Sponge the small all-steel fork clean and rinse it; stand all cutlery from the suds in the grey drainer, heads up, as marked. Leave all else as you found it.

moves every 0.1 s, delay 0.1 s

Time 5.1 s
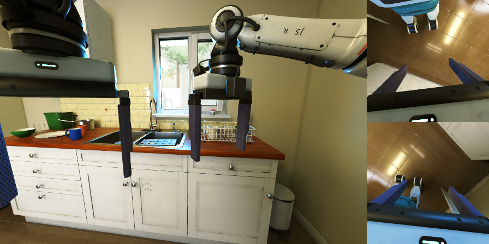C510 R523532320500600500590500543128e586491288 L461532291500600500410500457128e427483227 E474510

hold
R500498500 L500498500
R500491500e500491500 L500491500e500491500
R500483500e500482500 L500483500e500482500
R500478500e500478500 L500478500e500479500
R500474500e498479500 L500474500e501480501
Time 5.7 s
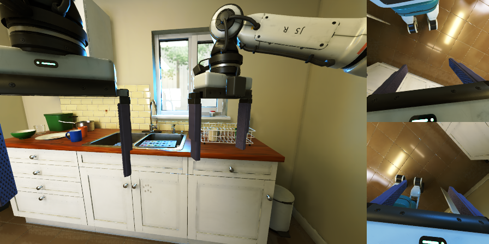C510 R523531320500600500590500543128e585491288 L461531291500600500410500457128e427483227 E474510

R500477500e499480500 L500477500e501480501
R500481500e500480500 L500481500e500480500
R500481500e500480500 L500481500e500480500
R500480500e500480500 L500480500e500480500
R500483500e501481500 L500483500e499480500
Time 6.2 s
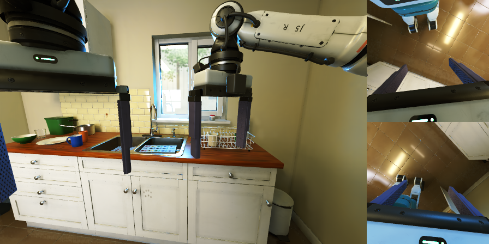C510 R523530320500600500590500543128e585492288 L461530291500600500410500457128e427484227 E474510

R500490500e503484501 L500490500e498483499
hold
hold
hold
hold
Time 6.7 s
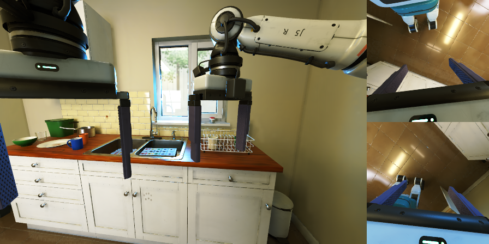C510 R523532320500600500590500543128e586491288 L461532291500600500410500457128e427483227 E474510

hold
R500499500 L500499500 B502500501
B507500505
B516500510
B525500516
B533501521
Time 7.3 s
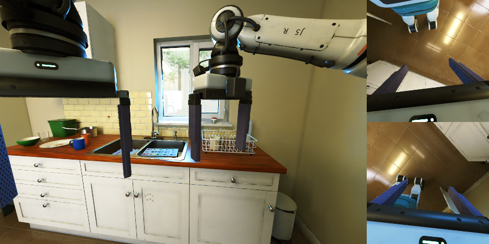C510 R523532320500600500590500543128e584491291 L461531291500600500410500457128e426483228 E474510

B540501526
B547501530
B553502534
B559502538
R498500500 B563502541
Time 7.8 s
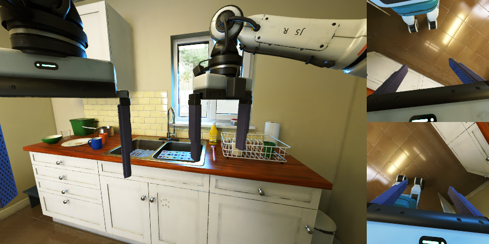C510 R523532320500600500590500543128e583491293 L461532291500600500410500457128e425483229 E474510

B565503542
L499500500 B566503543
B567503544
B567503544
B566502542
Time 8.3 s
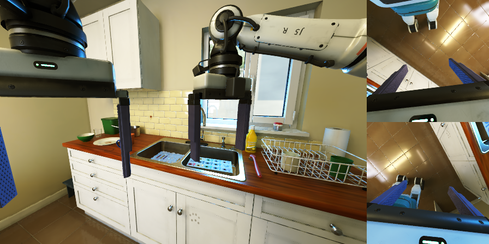C510 R523532320500600500590500543128e582491293 L460532291500600500410500457128e424483229 E474510

R500500500 B563502540
B558502538
B553502535
B548502531
B542501527
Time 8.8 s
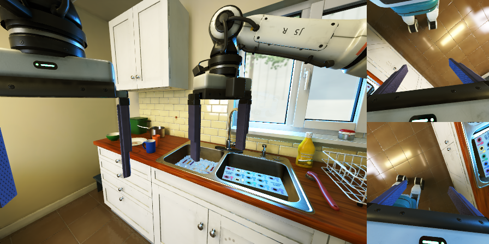C510 R523532320500600500590500543128e583491291 L460532291500600500410500457128e425483228 E474510

B535500523
B526500517
L502500499 B518500511
B509500506
L501499499 B504500500
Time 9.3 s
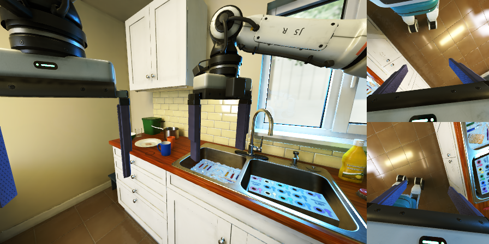C510 R523532320500600500590500543128e585491289 L461532291500600500410500457128e427483227 E474510

B505500492
R501500500 B511500483
B519500473
L500501502 B525499465
R501500501 B530499457
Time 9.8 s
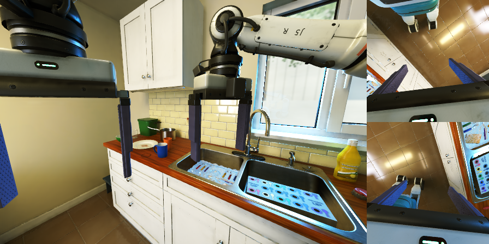C510 R523532320500600500590500543128e586491289 L461531291500600500410500457128e426483230 E474510

B535499450
B540498443
B543497437
B546497432
L501500501 B549497428
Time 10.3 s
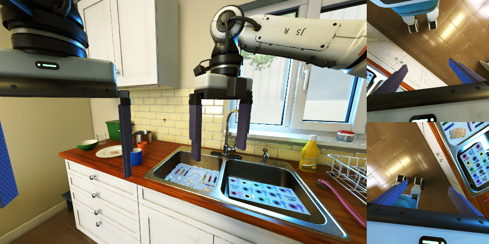C510 R523532320500600500590500543128e587491289 L461532291500600500410500457128e426483231 E474510

B552496424
B553496422
R501501500 B554496421
B554496422
B553496423
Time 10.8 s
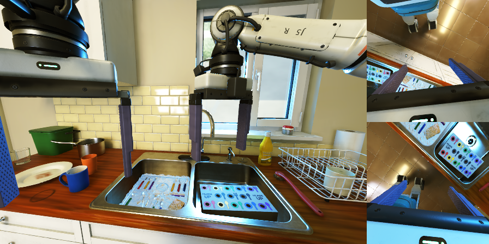C510 R523532320500600500590500543128e587492289 L461532291500600500410500457128e426483232 E474510

L501500500 B551496424
B549497427
B547497431
B544498436
B539498442
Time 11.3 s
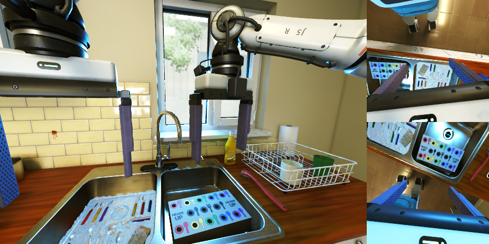C510 R523532320500600500590500543128e587492288 L461532291500600500410500457128e427483231 E474510

B534498449
B530499457
R500499500 L500500499 B525499465
B519499472
R500500499 B513500481
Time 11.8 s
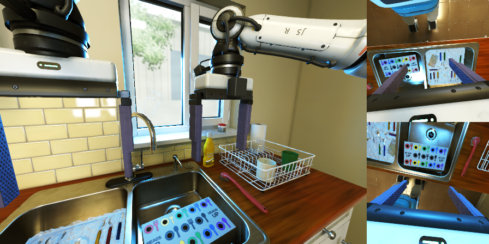C510 R523532320500600500590500543128e586491288 L461532291500600500410500457128e427483228 E474510

L500499499 B506500490
R499500499
hold
hold
hold
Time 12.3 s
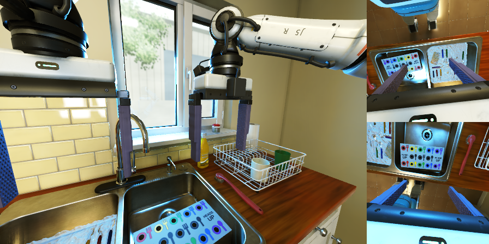C510 R523532320500600500590500543128e586491289 L461532291500600500410500457128e427483227 E474510

E501502
E511518
E529548
E549582
E565608
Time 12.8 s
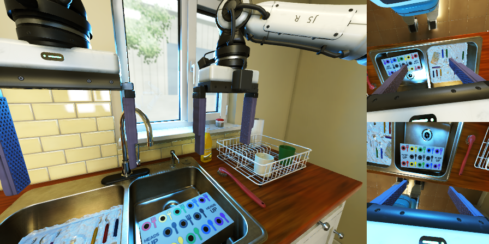C517 R530529318500600500593500536128e590489282 L465529294500600500407500464128e427480232 E478516

E571619
E567611
E553587
E532552
hold
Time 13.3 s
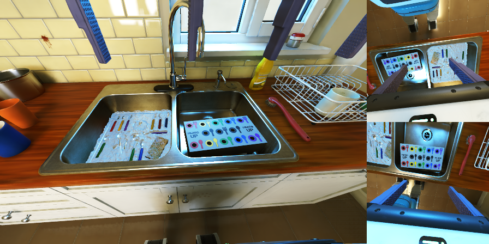C549 R559516307500600500600500503128e603476253 L490516305500600500400500497128e433468260 E498549

hold
hold
hold
hold
hold
R498506500e504505504 L493503510499483499500
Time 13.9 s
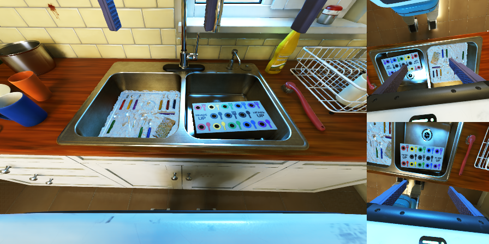C552 R561515305500600500600500500128e604475250 L492515306500600500400500500128e434467263 E500552

R496512499e508509507 L486507521499465499500
R496515500 L483508525499460499500e495504507
R496515500 L483508524498460499500e493506510
R495514499500501500500e506507505 L483508524499460498500e492508512
R496514499e507511508 L483508524499460498500e492508510
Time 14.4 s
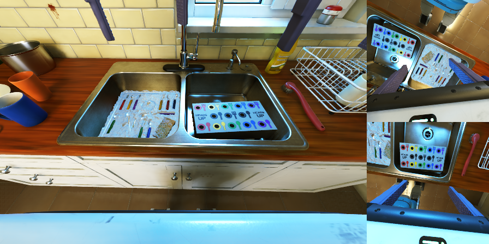C552 R559523305500600500600500499128e608479253 L484519319503600498426501433128e431469267 E500552

R496514500 L484507525499460499500e493509511
R496514500 L484507525499460499500e494508511
R496514499 L483508524499460499500e493509510
R496514499 L483508524499460499500e494508509
R496514500 L483508525500461499500e493508509
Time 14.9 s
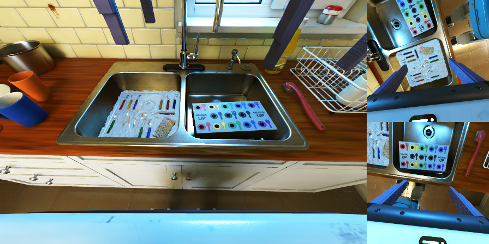C552 R556531305500600500600500499128e610482255 L474524333507600499495500400128e428474273 E500552

R496514500500501500500 L484508525501461498500e492508508
R496514499 L484508525502460498500e493509507
R495514499 L483507525502460499500e494510509
R496514499 L483507526502461499500e496508509
R496514500 L483508526502461499500e498508509
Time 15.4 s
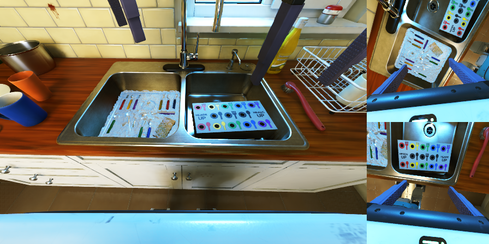C552 R554539304501600500600499498128e610483256 L465528347507599507566501425128e425479278 E500552

R496514500 L482508525502460499500e500509509
R496514499500501501500 L482507525502460499500e501512511
R496514499 L482507525502460499500
R496513500e502506507 L484507523501463499500
R497508500e502506506 L490504514501478499500
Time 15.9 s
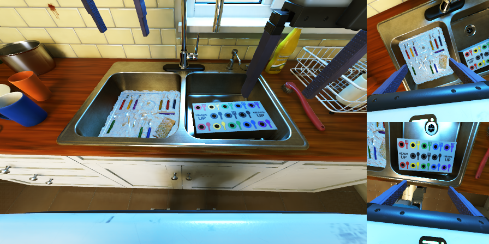C552 R552547304500600500600500497128e611485258 L455532361501599513600500491128e427485284 E500552

L497502504501493500500
L499499500
hold
hold
L496523493499500500460e478505499
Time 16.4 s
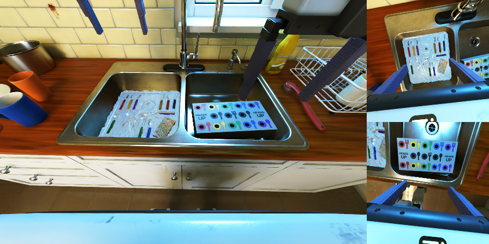C552 R551547304500600500600500497128e611486259 L454532362500599514600500498128e428485284 E500552

L491544486498500500460e462510498
L489550485497500500460
L490549485497500500500
L491550484497499500500e471518500
L490550484497499500460e473521501
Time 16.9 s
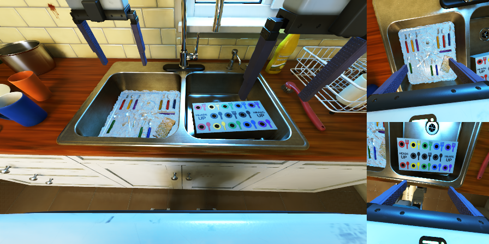C552 R551547304499600500600501497128e611486259 L449559354500600509600500498105e409492283 E500552

L489549485497500499460e478518500
L489549485497500499460e482516500
L490550484497499500474e481524502
L490549485497499500500e482526503
R500500500 L490549486497499500500
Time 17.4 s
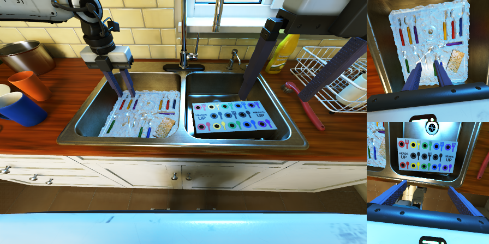C552 R551547304500600500600500497128e611486259 L442590344500600503600500500040e398504284 E500552

L490550486497500500500e488525503
L493551488498500500500e490529504
L495547492
L498528496499500500500
L499508499
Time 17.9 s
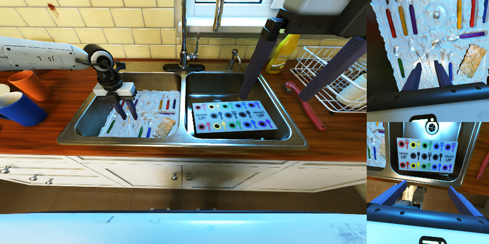C552 R551547304500600500600500497128e611486259 L440611340500600500600500500040e395516286 E500552

hold
L500500500
L500502500500500500475
L501509499
L502517498500499500500
L501519499
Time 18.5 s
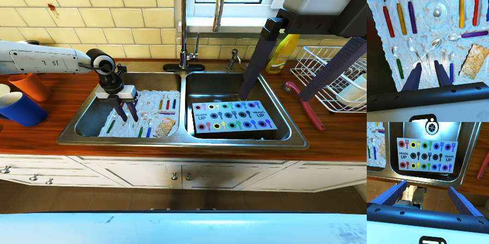C552 R551547304500600500600500497128e611486259 L440614339500600500600500500027e395518287 E500552

L500517499e499511502
L500514500e497514501
L500512500e498512501
L500507500
hold
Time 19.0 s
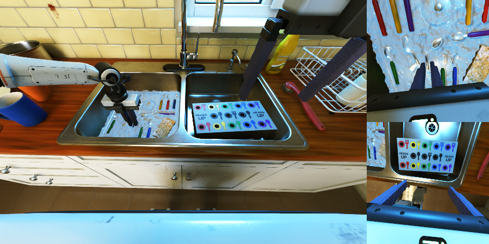C552 R551547304500600500600500497128e611486259 L440621339500600500600500501015e395523288 E500552

hold
R500500500500500500460 L500503500500500500485
R500500500500500500460
R500500501500500500460
R499500501500500500460
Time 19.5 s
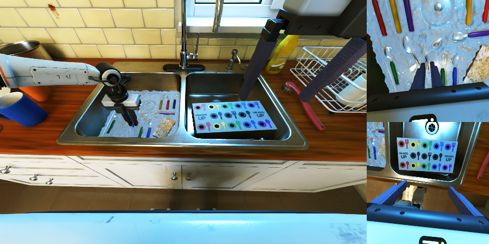C552 R552547304500600500600500497114e611486259 L440622339499600500600501501007e395523288 E500552

R499500500500500499460
R500500500500500499460
R500500501500500500460
R500500501500500501461
hold
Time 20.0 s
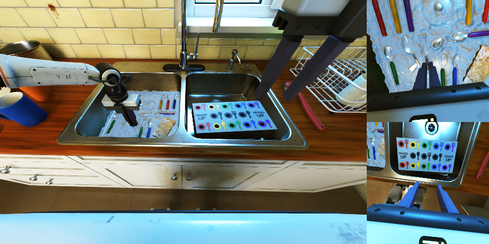C552 R551547304500600500600500497037e611486259 L440622339500600500600500501007e395523288 E500552

hold
R497501501 L500500500501500499500
R484504507500497506500 L501486501501500498500
R471506513500494512500 L503469503500499497500
R466507515500494514500 L509457507500498492500
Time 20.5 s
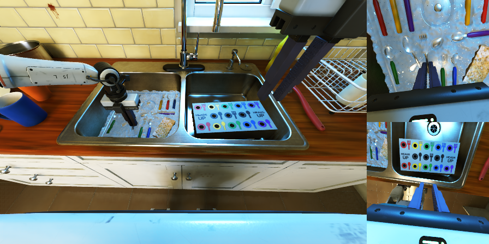C552 R547548306493600500600507501026e611488262 L441617339502600501600498501007e393521286 E500552

R464507515500494515500e496508515 L515454510500497487500
R463507515500494515500e496509515 L522454508500497484500
R464507515500494515500e497512516 L528456505501497482500
R465506515501494515500e497514517 L534460499501496482500
R465506515501494515500e497515517 L539463494501496483500
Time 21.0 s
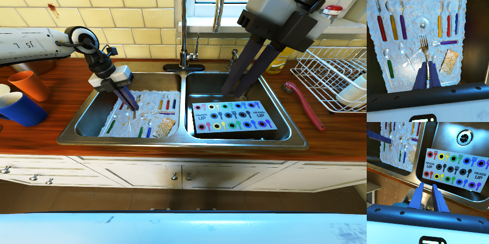C552 R527552314466594497593534512026e608493271 L452592343529596503596471507007e388518281 E500552

R465506515500493515500e495516518 L542466491502497484500
R465506515500493515500e494517519 L543468489502497483500
R465506515501494515500e493519519 L544469489502497483500
R465505514501494515500e492521519 L543469489502496484500
R465505514500494515500e490523520 L543469489501496484500
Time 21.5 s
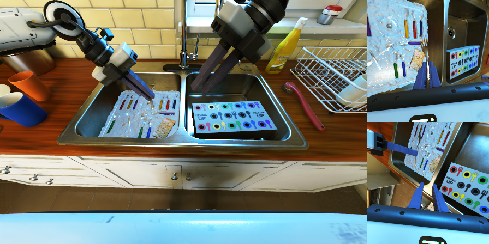C552 R507556323442581491578558524026e604503283 L476574338556582509581443511007e385517278 E500552

R467506513500495514500e489523519 L540470490501497484500
R473511507500497509500e490517514 L524482493501499490500
R480515500
R482517497
R484517497
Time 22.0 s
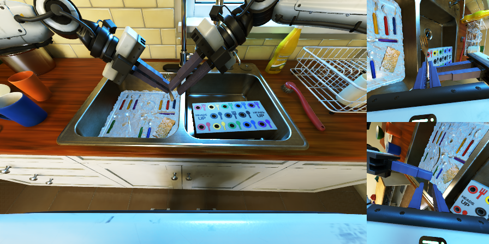C552 R492561326430571487566570528026e598511290 L489564334570571513570429513007e385517277 E500552

R491510498
R498503499
hold
R500500500
R500500500501500500474
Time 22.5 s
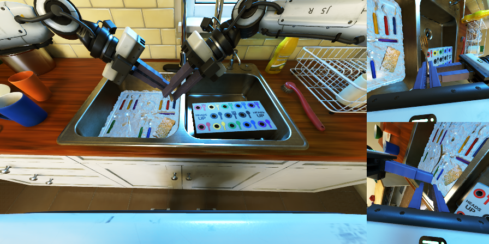C552 R488565326430571487566570528026e596512291 L489564334570571512570429513007e384517277 E500552

hold
R500500500500500500500
hold
hold
hold
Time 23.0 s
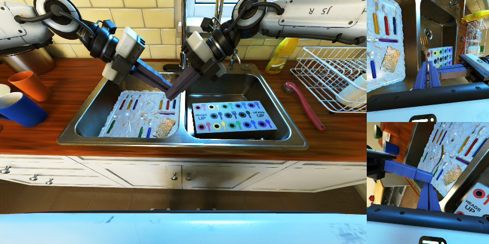C552 R488565326430571487566570528002e597512291 L489564334570571512570429513007e384517277 E500552

hold
hold
L501500500500500500540
L501500500500500500540
L501500500500500500540
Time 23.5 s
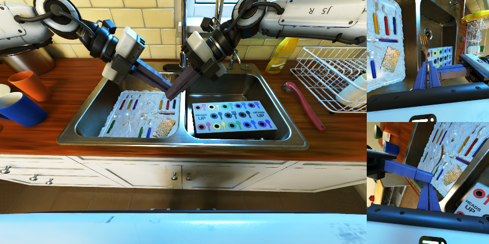C552 R488565326430571487566570528002e596512291 L489564334570571512570429513007e384517277 E500552

L501500500500500500540
L501500500500500500540
L501501500500500500540
L501501500500500500540
L500500500500500500540
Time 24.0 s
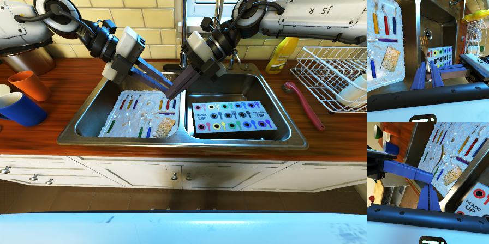C552 R488565326430571487566570528002e596512291 L489564334570571512570429513037e385517277 E500552

L500500500500500500533
hold
hold
hold
hold
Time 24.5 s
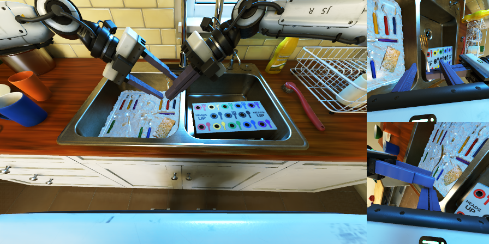C552 R488565326430571487566570528002e596512291 L489564334570571512570429513080e385517277 E500552

hold
R507497501500502500500 L492492499
R518492502500506500500 L477478496
R525488503500508500500 L472484495501504505500
R527487502500509500500e522491481 L480513496502511513500
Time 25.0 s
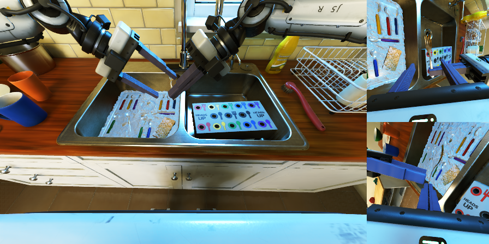C552 R493563326430571492567570524002e603511287 L483558333569571512570430512080e382516273 E500552

R528489504500509500500e522491479 L490538499502515519500
R528489504500509500500e521495480 L496549500502517521500
R521491502499506500500e515497485 L498552500502517522500
R510496500 L498552501503517522500
R502499500500501499500 L497552502503516521500e535499525
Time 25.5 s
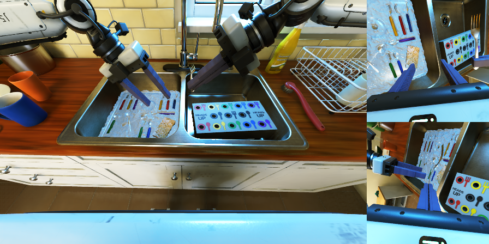C552 R507557328429570502570570514002e612508278 L478584333536593498592464481080e396515286 E500552

L497551502503516520500e538500524
L499550501502514517500
L501549501502509512500
L501537501502505507500
L500517500
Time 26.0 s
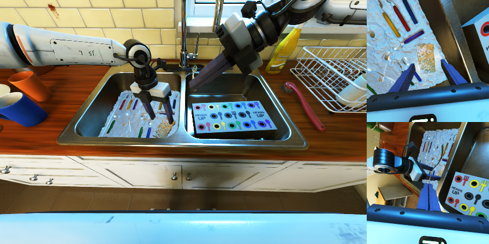C552 R507557328430571502571570514002e612507278 L478609333509599496591490461080e412519297 E500552

hold
hold
hold
L501509499500500500492
L502518499
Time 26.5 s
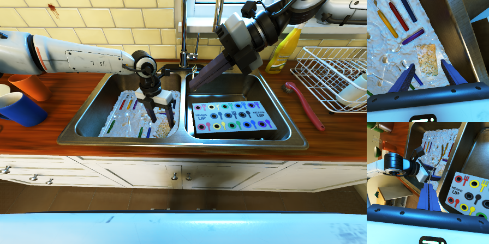C552 R507557328430571502571570514002e612507278 L478612333508600497591491460080e412521297 E500552

L502520499
L502516499
R500500500 L501513499
L501511500
L501507500
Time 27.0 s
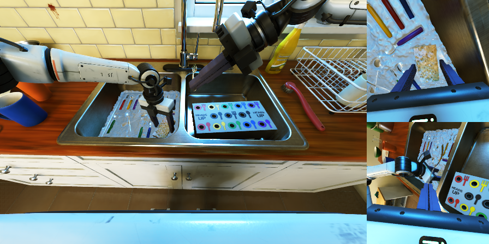C552 R507557328430571502571570514002e612507278 L478621332508600497591491460072e414525298 E500552

L500503500
hold
hold
L500501500500500500460
L500501500500500500460
